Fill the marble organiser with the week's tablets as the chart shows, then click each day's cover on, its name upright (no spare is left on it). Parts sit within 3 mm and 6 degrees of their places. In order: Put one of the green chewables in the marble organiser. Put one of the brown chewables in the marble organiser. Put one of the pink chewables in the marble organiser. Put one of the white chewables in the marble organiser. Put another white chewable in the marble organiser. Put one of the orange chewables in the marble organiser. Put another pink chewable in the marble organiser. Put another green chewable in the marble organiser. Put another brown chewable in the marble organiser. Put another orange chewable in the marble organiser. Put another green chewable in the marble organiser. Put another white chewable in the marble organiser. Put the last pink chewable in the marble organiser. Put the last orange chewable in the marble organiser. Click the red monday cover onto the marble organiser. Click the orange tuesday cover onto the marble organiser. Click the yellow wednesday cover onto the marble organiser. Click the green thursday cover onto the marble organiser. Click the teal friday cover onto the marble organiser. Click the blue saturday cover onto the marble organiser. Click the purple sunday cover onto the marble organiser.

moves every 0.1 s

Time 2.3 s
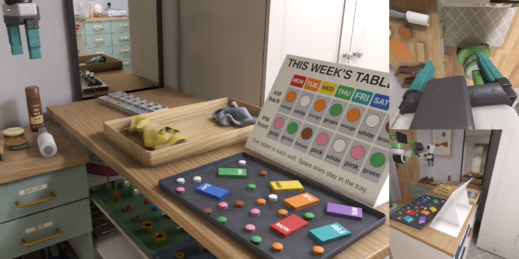C520 R386545516502600499573498431094e318498479

R502501499500500500460
R503506500500500500460
R503514500500500500460
R503528501
R502543501e487527492
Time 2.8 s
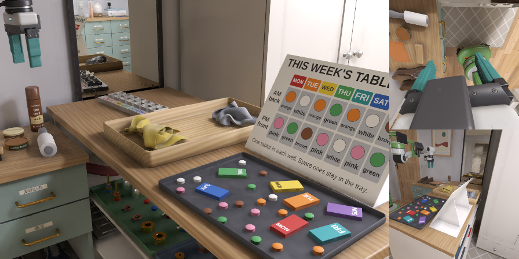C520 R386553516502600499573498431083e317502479

R503553500500500500460e487531492
R504557499500500500460e487535492
R511558497500501500460e491536496
R520558493
R532557487500502501500
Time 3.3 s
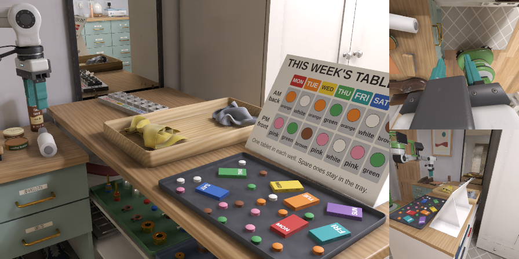C520 R392582514502600499572498431038e318518484

R543555481500504501500e513552514
R552545476501505500500
R557532472501504500500
R557518469500505500500
R556508467500505500500
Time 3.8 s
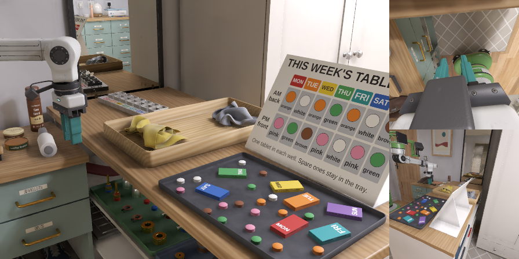C520 R419599500501600499566499425030e338538500

R553502466500505500500e536504520
R551501464500505500500e538495519
R548501462500505500500e539495516
R545502460500505500500e540499512
R543502459499505500500e540503508
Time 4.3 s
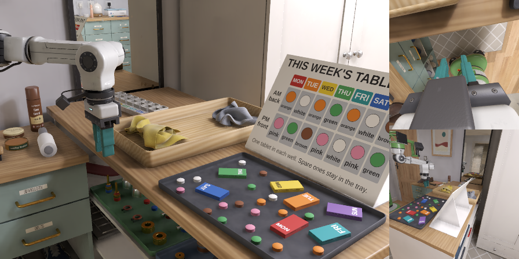C520 R443599480501600500559499419030e370539513

R541501458499505500500e541504505
R538502456500505500500e542504502
R536502454500505500500e543503499
R533502453500505500500
R531502452500505500500
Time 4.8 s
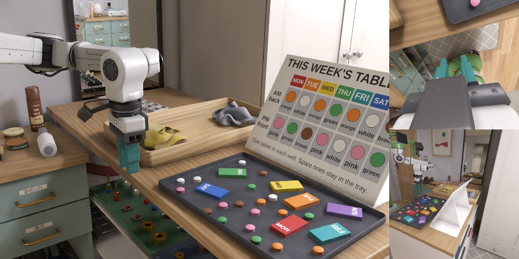C520 R462599456500600500551500414030e404543513

R529502450500505500500
R527502448500505500500
R524502446500505500500e543501483
R521501445500505500500e543499479
R519501444500505500500e543500473
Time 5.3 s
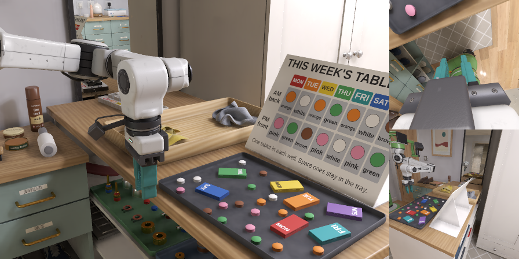C520 R473599431500600500544500410030e436546500

R517502442499505500500e541501469
R515502440499505500500e540500465
R512502438500505500500
R509502437500505499500
R507502437499505499500
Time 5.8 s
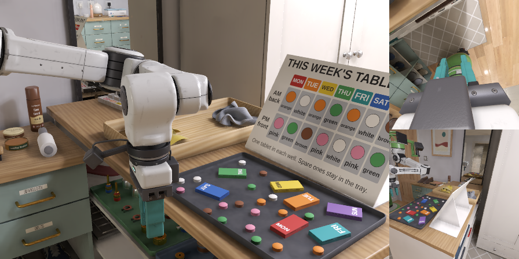C520 R479599396500600500535500406030e461548476

R505502442499505500500e527497458
R503502451500504500500
R502501464500503500500
R501502476
R502502487
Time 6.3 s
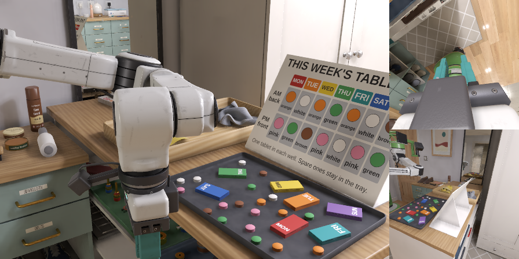C520 R480599376500600501529501404030e472548456

hold
hold
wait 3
R503503499
R504504499
hold
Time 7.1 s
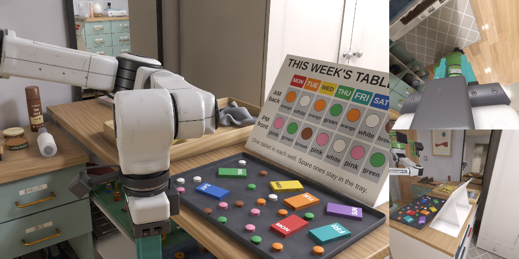C520 R481600375500600500530500404030e472548455

hold
hold
B501500501
B505499502
B510498504
B515497507
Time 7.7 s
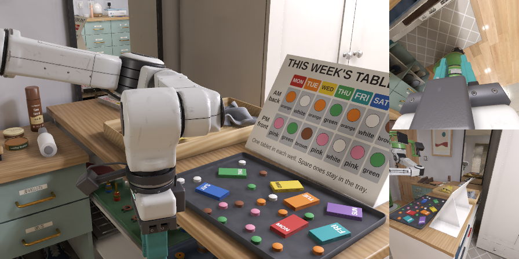C520 R483600379500600500530500405030e473549458

B519496509
B523496511
B527495513
B534492511
B538491513
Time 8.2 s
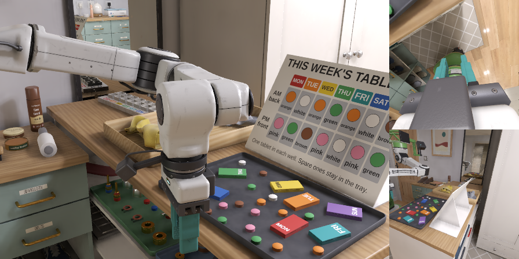C520 R496600392500600501535501406030e479549474

B539493517
B539495519
B539493520
B540493520
B541493520
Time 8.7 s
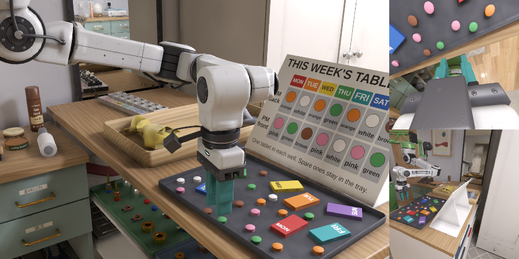C520 R510600420500600500541500409030e488549500

B541492520
B540492519
B539493518
B538493518
B535493516
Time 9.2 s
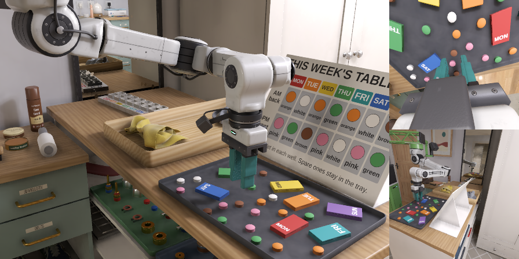C520 R523600443500600500547500412030e496549524

B532494514
B528495513
B524496512
B520496509
B516497507
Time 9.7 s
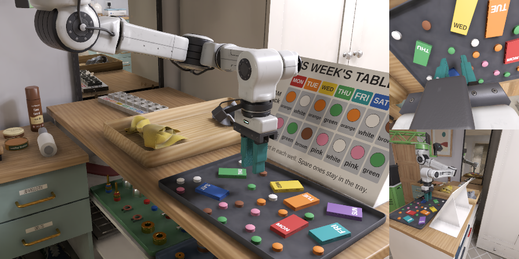C520 R531600461500600500551500414030e500549540

B512498506
B508497504
hold
hold
hold
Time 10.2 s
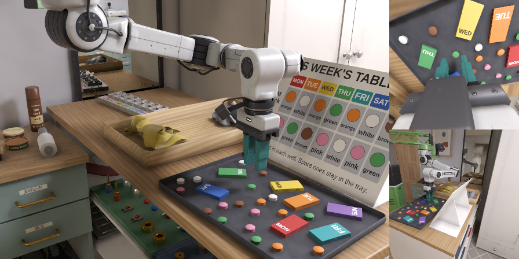C520 R532600464500600500552500415030e503549542

hold
hold
hold
R498504498
R496508495
R497516496
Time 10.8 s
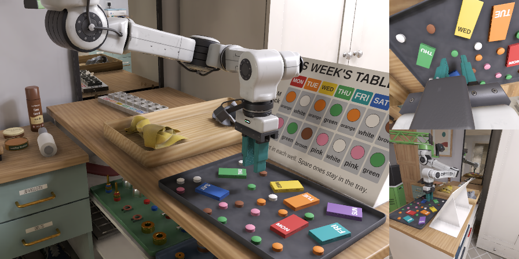C520 R531601463500600500552500415030e503549541

R499523499
R501526501
R501525502500500500495
R501518501
R500511501
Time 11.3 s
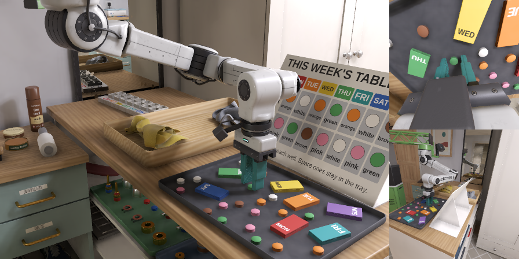C520 R531612462500600500552500415026e501556540

R500506501
hold
hold
R501501500499500500475
hold
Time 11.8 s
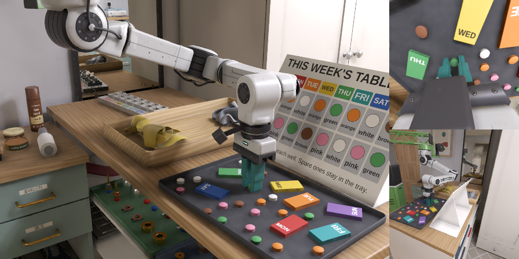C520 R531613462500600500552500415019e501556540

R501502501500500500500
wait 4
R500501501
R499501502
hold
hold
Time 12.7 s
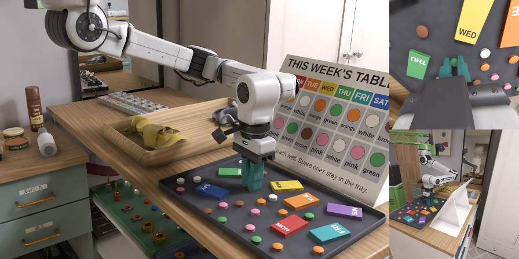C520 R531613463500600500552500415017e500556540

hold
R500489501e505488500
R500475503e507481502
R497461509e504476508
R491455518e498473516
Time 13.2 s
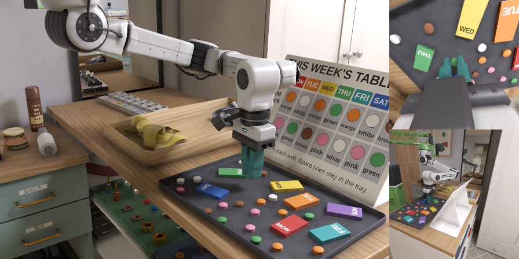C520 R531606463500600500552500415017e501551542

R484460532e486475527
R479473543e474483535
R475487552e462482543
R472497556e454477545
R471501558e446481543
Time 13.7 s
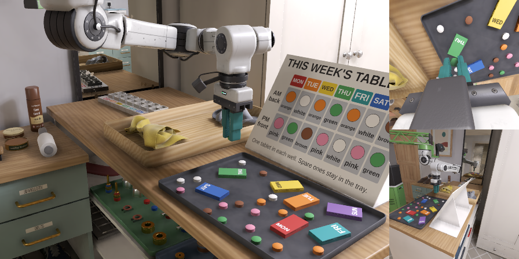C520 R519590486501600500552500415017e484541562

R471502558e440490537
R471502557e435492533
R471502557
R472502557
R472502557
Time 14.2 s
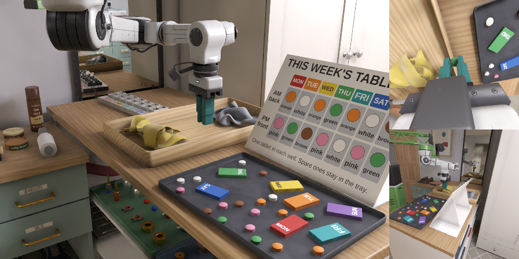C520 R503590516500600500552500415017e448538578

R472502557
R472502558e431489502
R472502558e435486497
R471502557
R471502557
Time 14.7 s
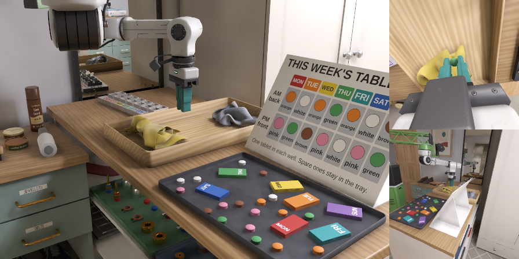C520 R487590546500600500552500415017e411535578

R472501557
R472501557e457500485
R472502557e462500485
R472502557e469494487
R472503557e474498488
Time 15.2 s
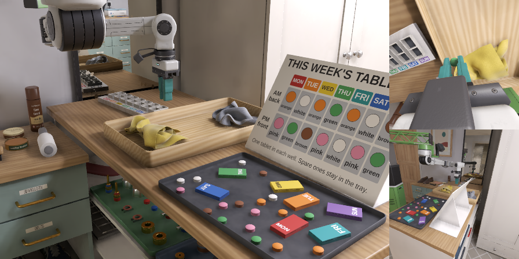C520 R472590575500600500552500415017e390535571

R474508554e480505489
R476516548e485505491
R482524537
R489529525
R495527513
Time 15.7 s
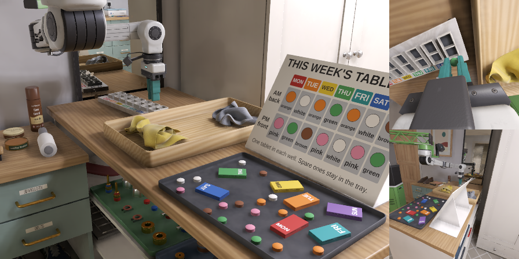C520 R460598597500600500552500415017e384540567

R499520506
R500512502
hold
R501502500
hold
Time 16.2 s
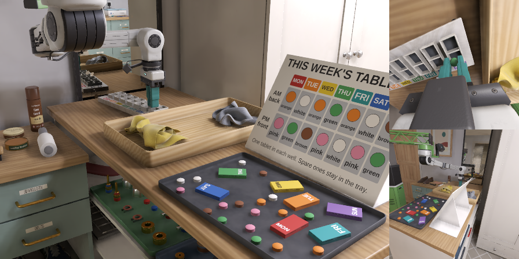C520 R460604598500600500552500415017e385543566

hold
R502502501
R503502500
R503502500
R503502500
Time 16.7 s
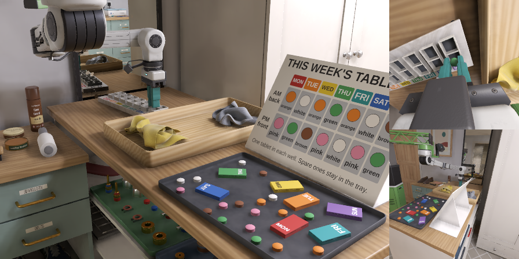C520 R461604598500600500552500415017e385543566

R502506500
R501509500500500500513
hold
R501504501
hold
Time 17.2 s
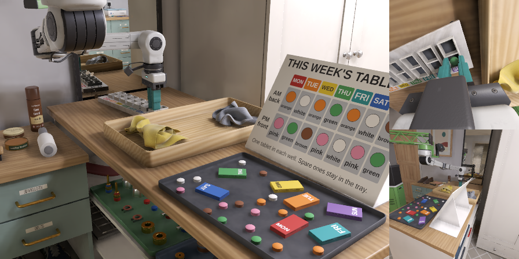C520 R461606597500600500552500415025e385545566

hold
hold
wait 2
R501491501
R502479499e496482502
R506469493e498477504
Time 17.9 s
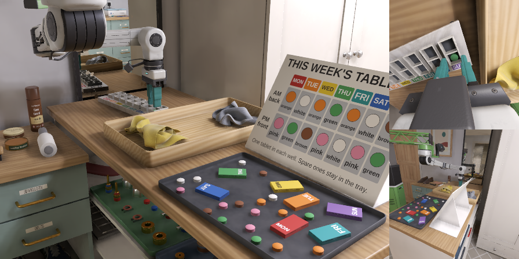C520 R461603597500600500552500415030e385542567

R511467485499498500500e501478505
R520475472499497500500
R527487461500496501500
R533497453500495500500
R536501449500494500500e527500512
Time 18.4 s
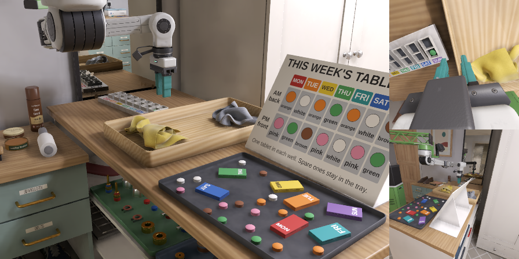C520 R470590583500600501556501417030e391538571

R537502447499495500500e533499514
R536502447499495500500
R536502448499494500500
R537501448499494500500
R537502447500495500500e558501509
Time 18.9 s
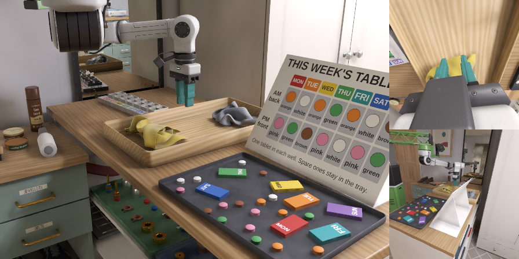C520 R490590555500600500565500424030e414541578

R536502447500495500500e560501506
R536502447499494500500e564502501
R537502448499494500500e567503496
R537502448500495499500e568501491
R537502447500495499500e570498485
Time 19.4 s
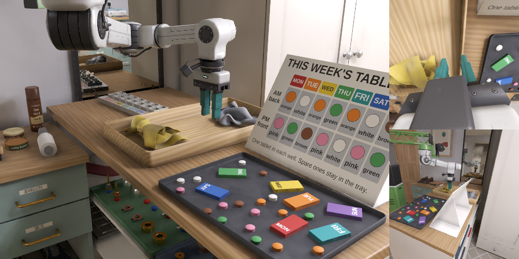C520 R511590525500600500572500431030e448543577

R537501447499494500500
R537501448499494500500
R536502448500495499500
R536504448500495499500e560496465
R534510450499495500500
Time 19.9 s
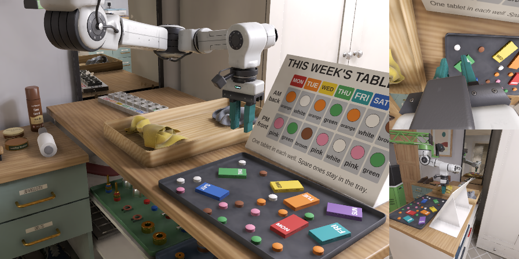C520 R530590496500600500579500439030e482543563

R531519456499495500500
R524530467
R516536478500498499500
R508534490e507511488
R504526498
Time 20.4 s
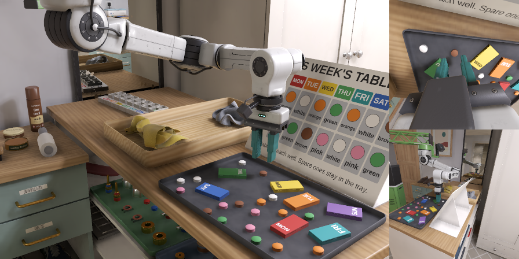C520 R540604480499600500582500443030e495550550

R501515502
R501507501
hold
hold
R500501501
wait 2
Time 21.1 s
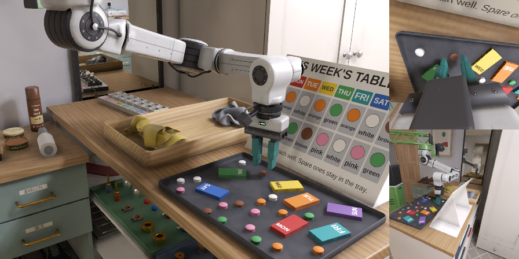C520 R541607480500600500582500443030e494552549

R500501501
hold
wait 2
R500510502
R500517502500500500495
R501517502
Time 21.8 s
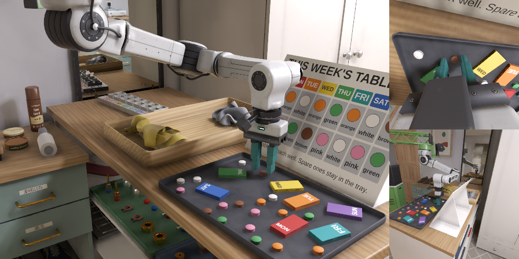C520 R540611481500600500582500443030e494554549

R501511501
R501506501
hold
hold
R500502501500500500475
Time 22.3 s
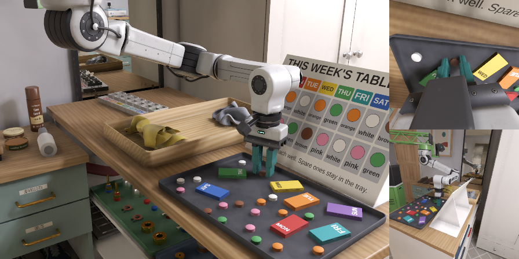C520 R541613481500600500582500443021e493555549

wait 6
R501502501
hold
R501503501
hold
hold
R501490501
R500476503e505483503
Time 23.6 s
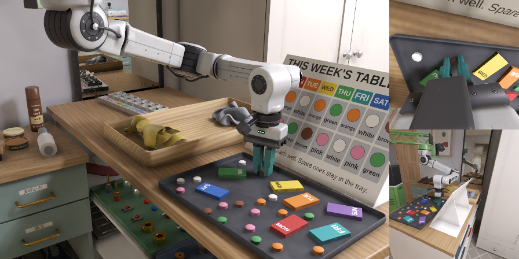C520 R541611481500600500582500443018e493555549

R496461509e502474510
R490454518e495471517
R483460531e482476525
R476472543e468483532
R470487552e456490535
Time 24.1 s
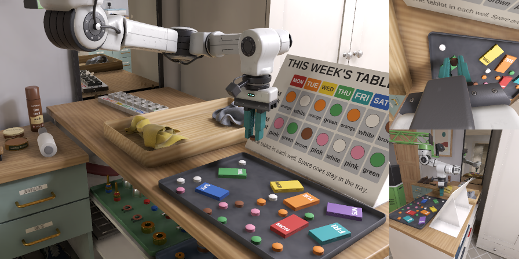C520 R535592490501600500582500443018e486544560

R468497555e448493535
R467502556
R467502557
R467502557
R468502557e437493518
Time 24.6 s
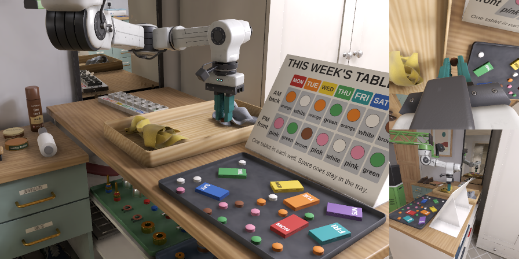C520 R518590519501600500582499443018e454544576

R468502556e438491513
R467502557e439491507
R467502557e439491503
R468502557
R468502557
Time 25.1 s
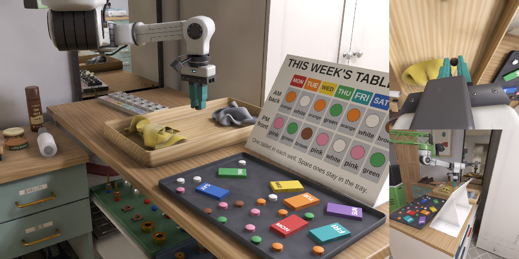C520 R500590548500600500582499443018e421541579

R468501557
R467501557e456489492
R467502556
R468502556
R469503556
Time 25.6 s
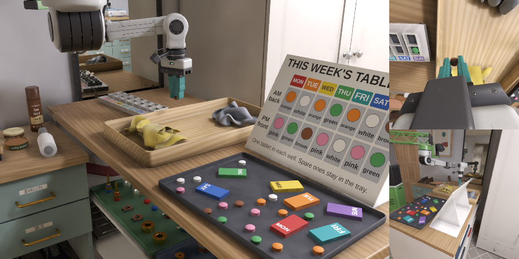C520 R482590577500600500582500443018e399539574

R470508553e478493492
R472516548e483496493
R479524537
R486529525
R494527513
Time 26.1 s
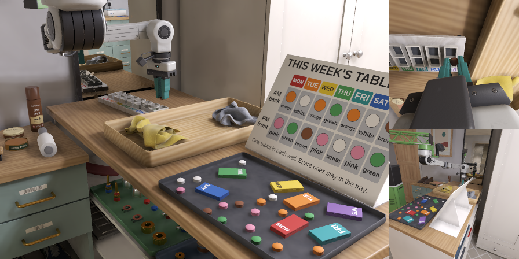C520 R467598602500600500582500443018e392542570

R498521505
R501512501
hold
hold
hold
R501506501
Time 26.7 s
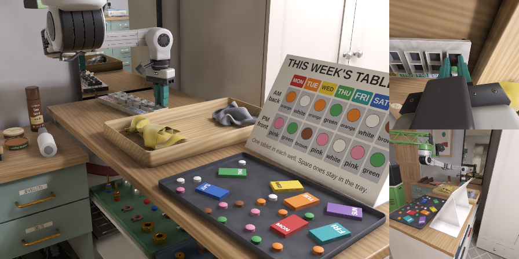C520 R467604603500600500582500443018e392544570

R501510501499500501513
hold
R501504501500500500500
hold
hold
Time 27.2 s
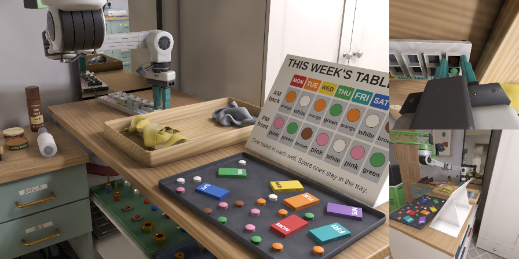C520 R467606603500600500582500443030e393546570

hold
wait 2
R500491501
R501479499
R503469492500501500500e495477503
R506467482500502500500
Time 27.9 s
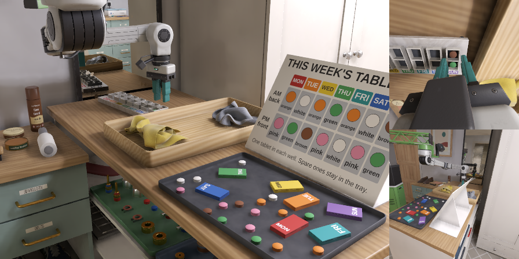C520 R467598601500600500582500443031e392541570

R510475468500504500500
R514488455499505500500
R516497446499506500500e501497501
R517500441500507500500
R518501439500507500500
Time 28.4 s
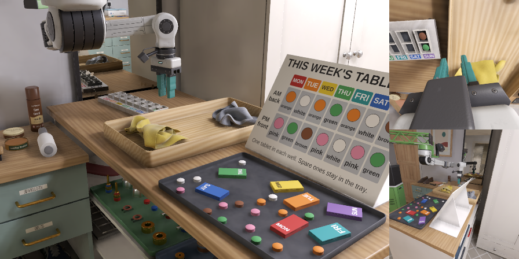C520 R473590580500600500577500436031e393539571

R518503438499507500500
R518503439499507500500
R518502439499507500500e534500511
R518502439499507501500
R518502439499507501500
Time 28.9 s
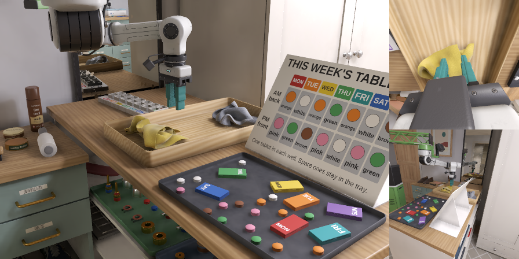C520 R483590544500600500567500426031e408541576

R519502439499507500500e559496510
R518502439499507499500e567484507
R518501439499507500500e574488503
R518501439499507500500e581497494
R518502439499507500500e585502484
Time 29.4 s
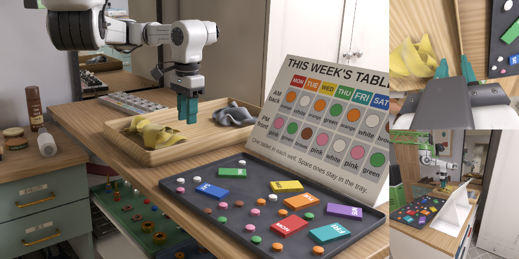C520 R492590515500600500558500419031e444540578

R518502439500507500500e587503475
R518502439500507500500e585503467
R518501439499507500500e580500458
R518501439499507500500
R518501439499506500500
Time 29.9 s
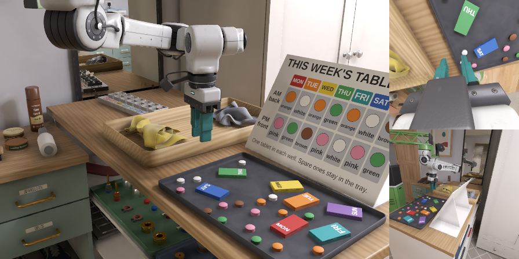C520 R502590479499600500546501411031e486542560

R518502439499506499500
R518503440499507499500
R517510443500507500500e543499443
R515520449500506500500e533502447
R512530461499504499500e520509460
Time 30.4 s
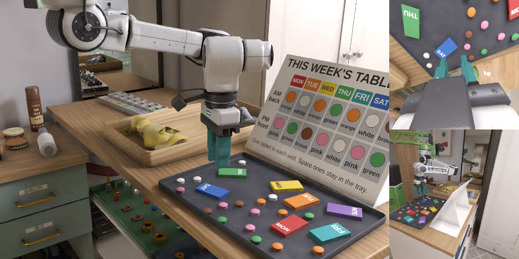C520 R511593448499600501536501407031e511544531

R508536475499503499500
R505534488
R503526497
R501515501
hold
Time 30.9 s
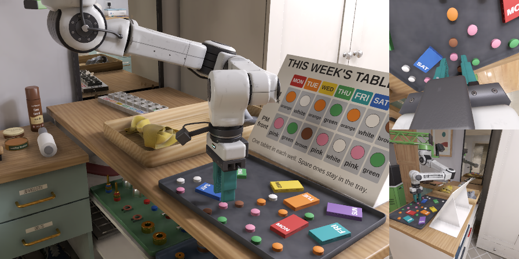C520 R513607441500600500534500406031e512551525

R501502501
hold
R501501501
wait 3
R501500501
hold
hold
